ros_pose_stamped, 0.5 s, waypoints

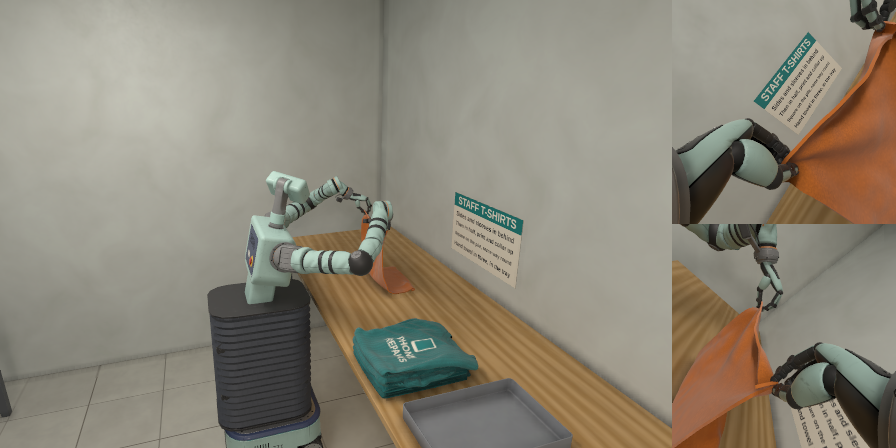R 548 -127 325, 27 28 -92, 44 81 38, 0, tips 13 39 103, 21 48 105, 3 42 102. L 549 135 326, 32 -6 -95, -90 30 -32, 0, tips 14 -34 103, 17 -47 104, 4 -46 104. Base. Camera -211 -1861 960, 28 91 -31, 96 -29 -1
right_pose: {position: {x: 0.5476, y: -0.1270, z: 0.3251}, orientation: {x: 0.251, y: 0.948, z: 0.173, w: 0.095}}
right_gripper: {position: 0.0000}
right_thumb: {thumb_x: 0.0130, thumb_y: 0.0391, thumb_z: 0.1025}
right_index: {index_x: 0.0212, index_y: 0.0478, index_z: 0.1051}
right_middle: {middle_x: 0.0034, middle_y: 0.0418, middle_z: 0.1024}
left_pose: {position: {x: 0.5489, y: 0.1347, z: 0.3256}, orientation: {x: -0.581, y: 0.797, z: -0.119, w: 0.115}}
left_gripper: {position: 0.0000}
left_thumb: {thumb_x: 0.0138, thumb_y: -0.0341, thumb_z: 0.1032}
left_index: {index_x: 0.0170, index_y: -0.0468, index_z: 0.1045}
left_middle: {middle_x: 0.0039, middle_y: -0.0462, middle_z: 0.1042}
base: {forward: 0.0000, left: 0.0000, turn_left: 0.000}

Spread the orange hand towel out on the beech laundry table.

right_pose: {position: {x: 0.4972, y: -0.1261, z: 0.2737}, orientation: {x: 0.227, y: 0.967, z: 0.103, w: 0.047}}
right_thumb: {thumb_x: 0.0153, thumb_y: 0.0553, thumb_z: 0.0945}
right_index: {index_x: 0.0167, index_y: 0.0349, index_z: 0.0989}
right_middle: {middle_x: 0.0035, middle_y: 0.0403, middle_z: 0.1016}
left_pose: {position: {x: 0.4984, y: 0.1353, z: 0.2739}, orientation: {x: -0.546, y: 0.833, z: -0.070, w: 0.056}}
left_thumb: {thumb_x: 0.0159, thumb_y: -0.0529, thumb_z: 0.0943}
left_index: {index_x: 0.0170, index_y: -0.0346, index_z: 0.0991}
left_middle: {middle_x: 0.0040, middle_y: -0.0416, middle_z: 0.1021}
base: {forward: 0.0000, left: 0.0008, turn_left: 0.000}
